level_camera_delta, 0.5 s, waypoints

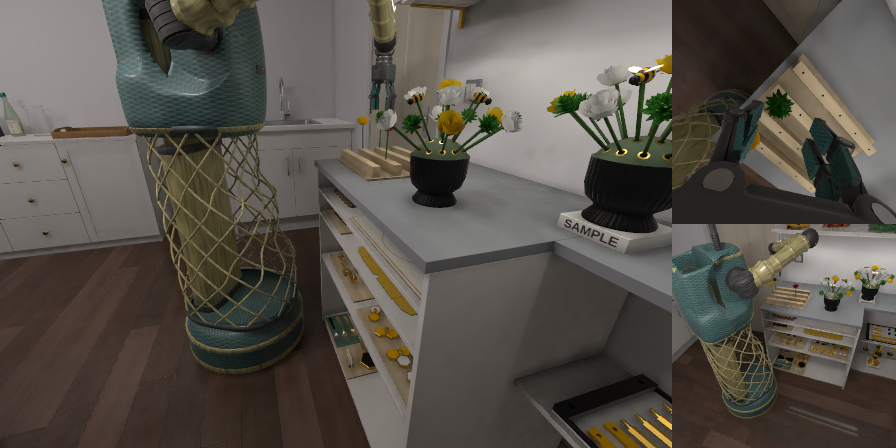R 185 52 1309, 0 100 -2, 71 -1 -70, 62. Base. Camera 1146, 0 40 92, 100 1 0

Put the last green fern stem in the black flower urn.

R502502514501500500500 B501500500
